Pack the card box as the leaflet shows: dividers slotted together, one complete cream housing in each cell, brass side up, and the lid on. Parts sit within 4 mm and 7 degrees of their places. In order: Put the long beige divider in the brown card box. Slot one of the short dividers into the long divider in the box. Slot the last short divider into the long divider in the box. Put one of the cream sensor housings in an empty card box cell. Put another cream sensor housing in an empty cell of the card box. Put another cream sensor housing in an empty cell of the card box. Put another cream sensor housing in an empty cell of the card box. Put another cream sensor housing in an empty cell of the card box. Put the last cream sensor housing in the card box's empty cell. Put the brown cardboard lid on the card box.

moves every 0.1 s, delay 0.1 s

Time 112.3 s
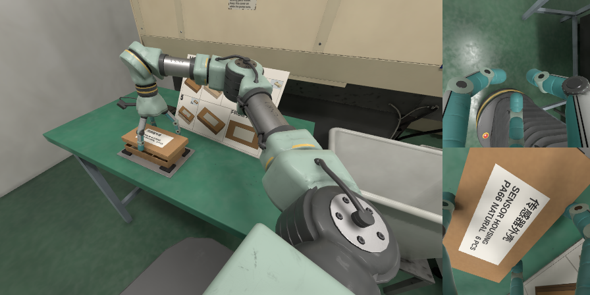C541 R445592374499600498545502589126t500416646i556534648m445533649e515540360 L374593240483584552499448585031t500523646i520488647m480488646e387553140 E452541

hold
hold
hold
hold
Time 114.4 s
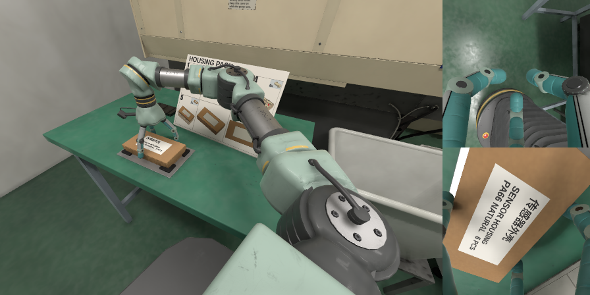C541 R442601375500600498543502590129t500414645i556536648m445534649e511545360 L373593240483584552500448585031t500523646i520488647m480488646e387553140 E452541

Rt500491495i517508496m484508496
R501499500i517508494m482509494
Rt500498498i515507494m484508494
Rt500503501m491504496
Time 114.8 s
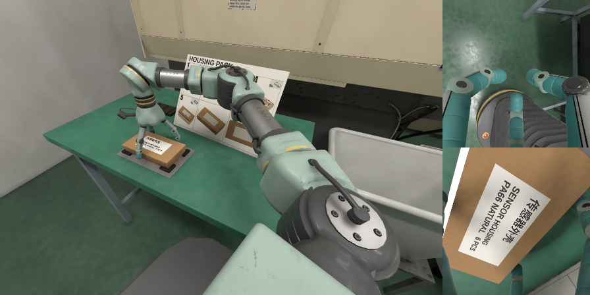C541 R442601375500600498543502590142t500406641i570542646m432541647e511545360 L373593240483584552499448585031t500523646i520488647m480488646e387553140 E452541

hold
Rt500503501
Rm499500499
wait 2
R502497500
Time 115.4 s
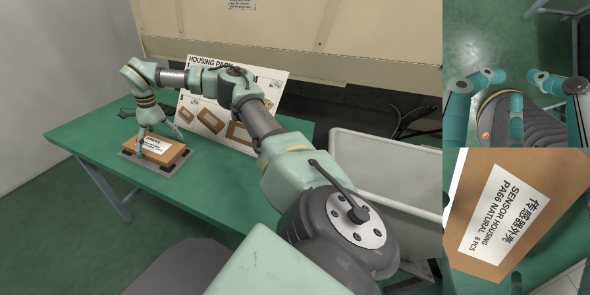C541 R442601375500600498543502590142t500410642i577545642m423544642e511545360 L373593240483584552499448585031t500523646i520488647m480488646e387553140 E452541

R502492500
R502486500
R503475499501500501500
R505463497503500503500
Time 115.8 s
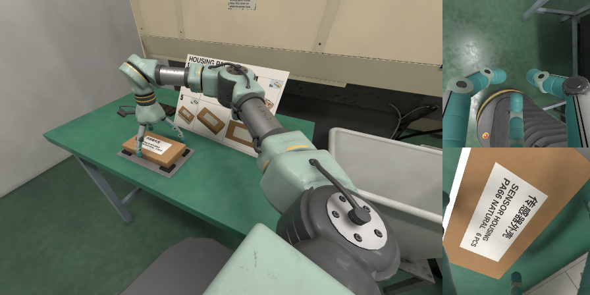C541 R442599375500600498543502590142t500410642i577545642m423545642e511544360 L373593240483584552499448585031t500523646i520488647m480488646e387553139 E452541

R512455493506500509500
R521452487510500516500
R531453481514500523500
R536454477517500527500
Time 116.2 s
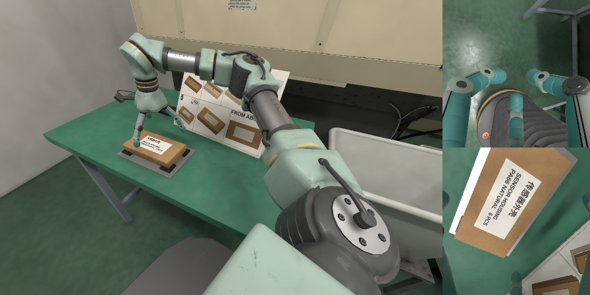C541 R446584373489599506543499590142t500410642i577545642m423545642e520538361 L374593240483584552499448585031t500523646i520488647m480488646e387553140 E452541

R535459478517501526500
R527469482513500521500
R517480487508500514500
R508490493504500507500
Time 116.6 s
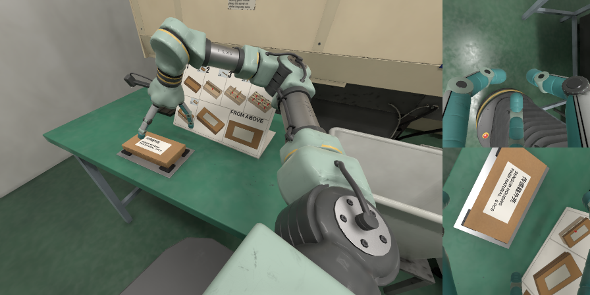C541 R455571367462589524545495589142t500410642i577545642m423545642e543539362 L373593240483584552500448585031t500523646i520488647m480488646e386553140 E452541

hold
hold
hold
hold
